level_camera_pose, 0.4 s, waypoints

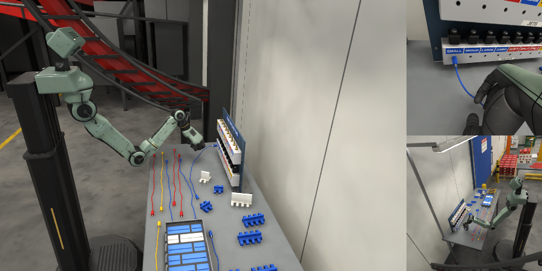R -45 815 1549, -7 93 36, 85 25 -47, 11, tips 22 35 129, 23 78 131, 8 53 89, -13 48 80. Base. Camera 885, 0 43 90, 100 -1 0
R489704637493593536585525453011t500500500i500500500m500500500r500500500 B500500500

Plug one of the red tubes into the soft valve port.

R471712629494595531600508497011i500500501
